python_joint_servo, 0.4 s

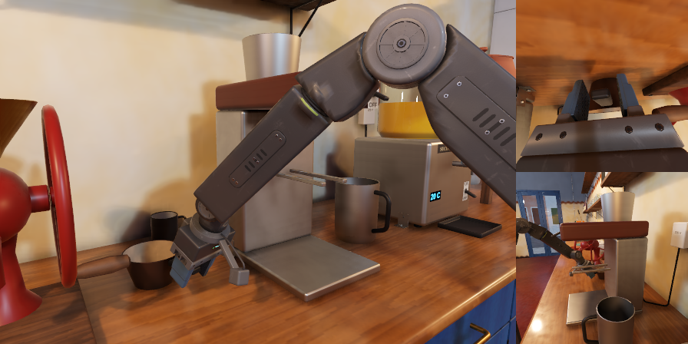R joints -28 39 94 -12 18 17, 534 217 52, 46 18 -87, -36 93 0, 42. Camera -15 437 333, 81 -56 -16, -56 -83 -1
arm.servo_j([-0.489, 0.679, 1.643, -0.201, 0.308, 0.300])
arm.gripper.move(0.042)

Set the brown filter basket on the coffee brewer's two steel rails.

arm.servo_j([-0.488, 0.686, 1.640, -0.204, 0.304, 0.302])
arm.gripper.move(0.002)
